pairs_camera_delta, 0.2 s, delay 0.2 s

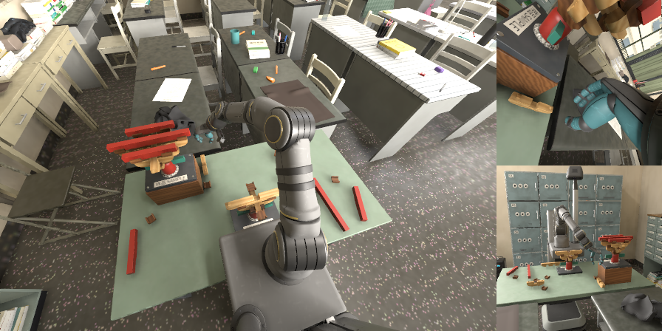R -190 -111 799, -3 42 91, -99 -15 3, 30, tips 13 18 104, 18 61 105, 4 62 105. Base. Head -17 55. Camera 766, 0 -58 -82

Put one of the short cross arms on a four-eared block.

position x=-43 y=+8 z=+63 rotation rx=+3.4 ry=-7.0 rz=-13.3 grip=-15 thumb thumb_x=+0 thumb_y=+3 thumb_z=+0 index index_x=+0 index_y=-2 index_z=+0 middle middle_x=+0 middle_y=-2 middle_z=+0
